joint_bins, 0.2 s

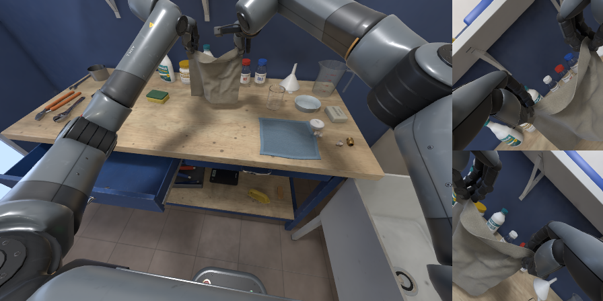R joints 101 28 -70 47 -117 54 -146, 779 51 409, 37 0 -93, 91 22 36, 0, tips 17 43 121, 24 57 124, 6 57 123, -13 54 121. L joints 62 41 -22 81 39 -69 17, 781 226 413, 37 1 -93, -91 22 -36, 0, tips 17 -43 122, 24 -56 124, 6 -55 123, -13 -51 121. Torso joints 623. Camera 127 11 628, 65 9 -76, 14 -99 0

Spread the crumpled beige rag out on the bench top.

128 128 128 128 128 128 128 0 128 128 128 128 128 128 128 128 128 128 128 128 128 128 128 128 128 128 128 0 128 128 128 128 128 128 128 128 128 128 128 128 128
